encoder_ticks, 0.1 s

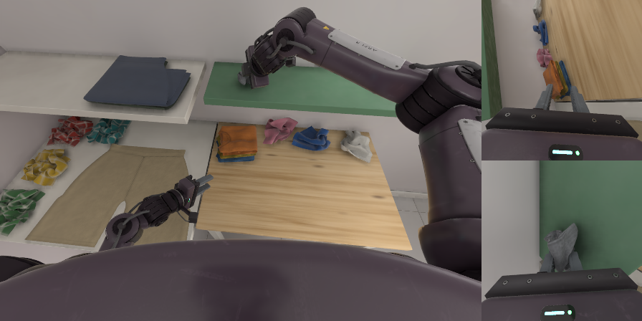R joints 90 24 -85 78 -55 -27 28, 712 -31 381, 69 20 -70, -67 -19 -72, 22. L joints -35 20 2 123 -37 -18 104, 398 121 162, 65 -57 -50, -38 33 -86, 35. Torso joints 859. Base. Head 0 58. Camera 124 1 756, 53 0 -85, 0 -100 0
3074,2322,1079,2934,1421,1742,2364,22,1652,2276,2073,3449,1624,1846,3231,35,859,0,0,2048,2047,2708

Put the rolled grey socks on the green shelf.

3070,2331,1080,2950,1420,1736,2370,22,1652,2276,2073,3449,1624,1846,3231,35,859,0,0,2048,2047,2708
